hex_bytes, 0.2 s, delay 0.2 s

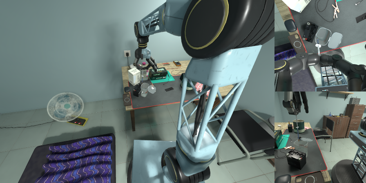R 48 434 633, 6 100 0, 99 -6 -14, 0, tips 0 -13 157, 30 108 169, 0 9 160, -30 108 169. Base. Head 2 48. Camera 1496, 0 74 67, 100 0 0

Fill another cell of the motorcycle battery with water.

8087A38E27FA7FE783FFF800800800800800800800800800800800800800800800800800
